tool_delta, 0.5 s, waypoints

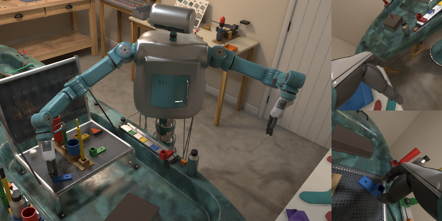R -422 995 979, 4 100 -3, 30 -4 -95, 44, tips 15 17 125, 24 76 126, 7 77 126. L 548 802 1142, 19 95 24, 59 -30 75, 96, tips 15 12 123, 21 -106 124, 4 -106 125. Base. Camera 1066, 4 55 83, 100 -6 0

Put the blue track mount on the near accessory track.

R501501527501499501501t500499500i500500500m500500500 L500500500500500499500 B500501500
